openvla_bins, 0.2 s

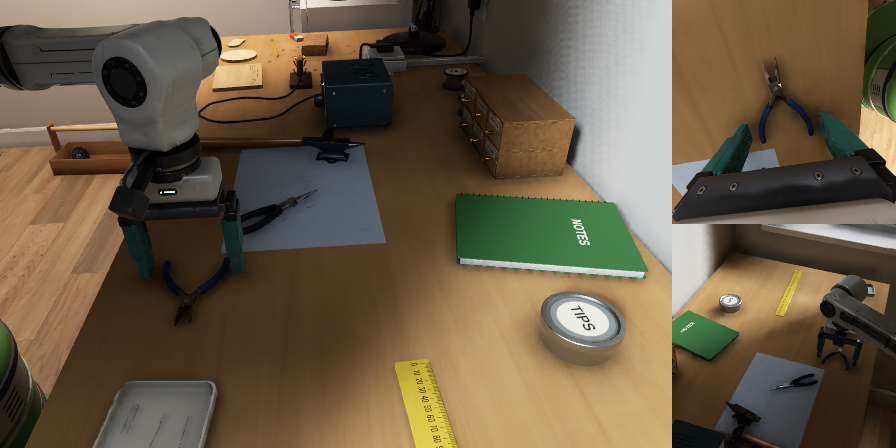R -168 43 613, 3 83 55, -100 5 -2, 94. Camera 397, -3 -83 -56

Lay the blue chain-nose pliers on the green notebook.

129 132 131 128 128 128 157
